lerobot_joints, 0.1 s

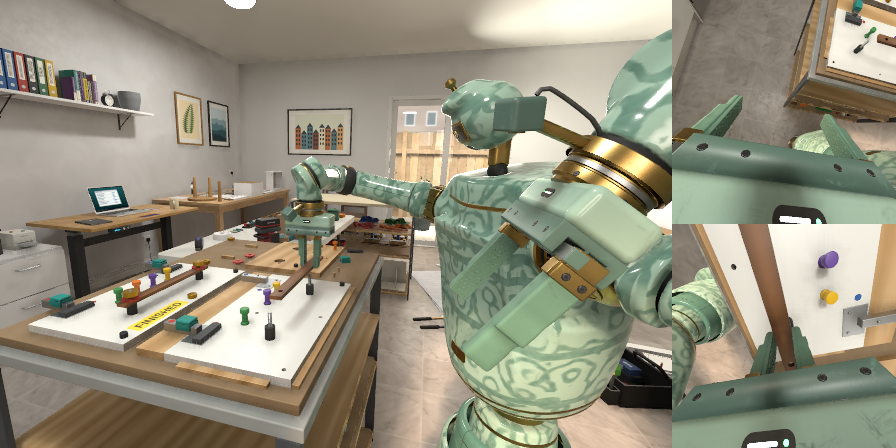R joints 115 40 -91 110 140 -115 41, 477 -162 125, -1 -1 -100, 92 -39 0, 23. L joints 149 100 -89 134 146 -115 55, 369 372 254, 54 -22 -81, -38 -92 -1, 110. Torso joints 227. Base. Camera 520 610 376, -13 -97 -20, -99 13 2
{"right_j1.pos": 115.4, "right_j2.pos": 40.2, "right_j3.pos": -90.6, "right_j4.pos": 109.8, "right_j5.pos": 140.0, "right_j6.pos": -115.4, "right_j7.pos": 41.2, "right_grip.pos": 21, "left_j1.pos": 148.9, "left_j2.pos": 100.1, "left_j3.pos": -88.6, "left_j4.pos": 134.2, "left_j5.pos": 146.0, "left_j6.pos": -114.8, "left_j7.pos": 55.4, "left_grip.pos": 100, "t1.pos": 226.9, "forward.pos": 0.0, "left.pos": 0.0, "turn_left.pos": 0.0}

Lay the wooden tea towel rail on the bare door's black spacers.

{"right_j1.pos": 113.5, "right_j2.pos": 34.8, "right_j3.pos": -90.5, "right_j4.pos": 104.9, "right_j5.pos": 137.2, "right_j6.pos": -113.9, "right_j7.pos": 40.8, "right_grip.pos": 0, "left_j1.pos": 149.0, "left_j2.pos": 100.1, "left_j3.pos": -88.6, "left_j4.pos": 134.2, "left_j5.pos": 146.1, "left_j6.pos": -114.7, "left_j7.pos": 55.4, "left_grip.pos": 100, "t1.pos": 226.9, "forward.pos": 0.1, "left.pos": 0.1, "turn_left.pos": 0.0}
